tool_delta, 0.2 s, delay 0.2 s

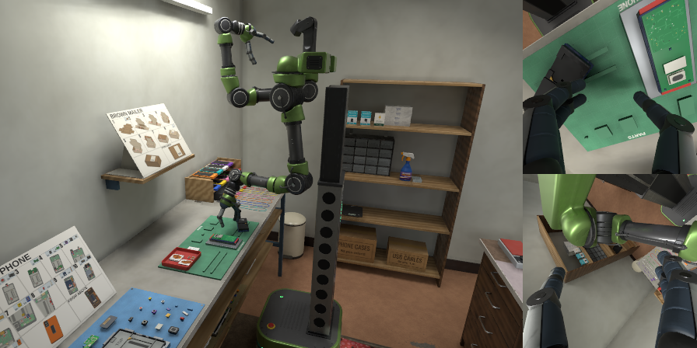R 4 -68 1811, 66 71 25, -62 70 -35, 126, tips 0 -75 146, 12 74 147, -12 74 147. L -151 768 1532, 5 100 0, -73 4 -68, 68, tips 0 43 146, 12 -42 146, -12 -41 146. Base. Camera 1694, 1 31 95, 100 -2 0

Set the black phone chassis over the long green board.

R500500500500500500500 L487418504495498554501t500500500i500500500m500500500 B500500500
